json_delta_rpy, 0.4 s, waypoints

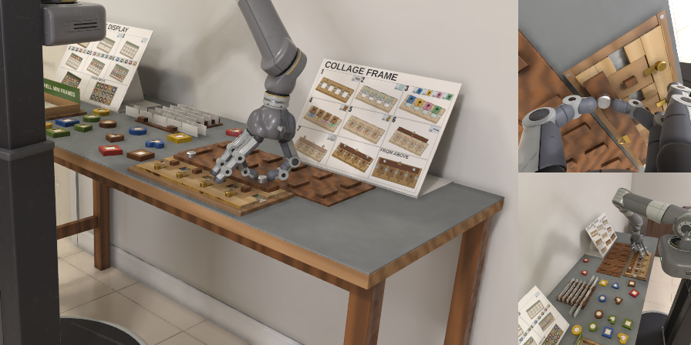R 266 -463 36, -9 8 -99, -72 68 12, 22, tips 0 -24 157, 30 110 168, 0 21 159, -30 106 171. Base. Camera -1017 -1186 539, 82 47 -32, 51 -86 6

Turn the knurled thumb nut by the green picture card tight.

{"arm": {"position": {"x": -0.7, "y": -1.2, "z": -0.1}, "rotation": {"roll": 0.2, "pitch": 0.2, "yaw": 50.7}, "grip": 0.18, "thumb": {"thumb_x": 0.0, "thumb_y": -1.7, "thumb_z": -0.1}, "index": {"index_x": 0.0, "index_y": 5.9, "index_z": -4.4}, "middle": {"middle_x": 0.0, "middle_y": 2.9, "middle_z": -0.1}, "ring": {"ring_x": 0.0, "ring_y": 12.0, "ring_z": -8.5}}}
